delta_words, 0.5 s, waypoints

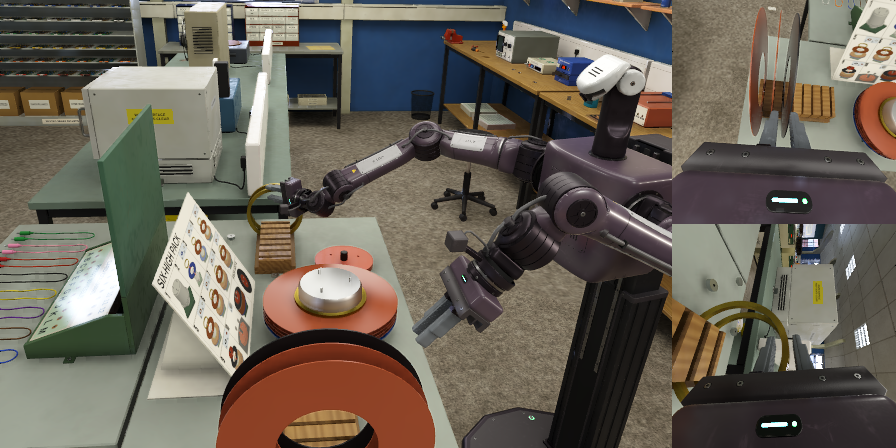R -191 678 1619, -76 10 64, -14 -99 -1, 24. L 143 518 694, -65 76 -3, -9 -4 100, 16. Base. Camera 1680, 1 44 90, 100 -2 0

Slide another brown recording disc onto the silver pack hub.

R left 1 down 1 away 4 tipaway 0 L left 57 down 54 near 23 tipnear 4 tipright 1 B501500500
